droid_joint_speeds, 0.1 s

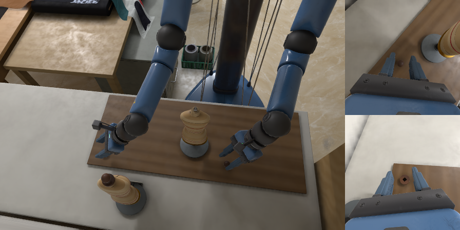R joints 13 32 52 -45 -66 -105, 644 -492 66, 19 -71 -68, -97 -26 0, 50. L joints -16 25 70 26 -70 132, 632 -32 71, 29 -50 -82, -87 -50 0, 39. Torso joints 734. Base. Camera 911 -126 891, -46 -13 -88, -15 99 -6

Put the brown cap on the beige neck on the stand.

[0.00, 0.11, -0.45, -0.13, 0.24, 0.28, 0.47, 0.00, 0.00, 0.00, 0.00, 0.00, 0.00, 0.59, 0.000, 0.000, 0.000, 0.00]
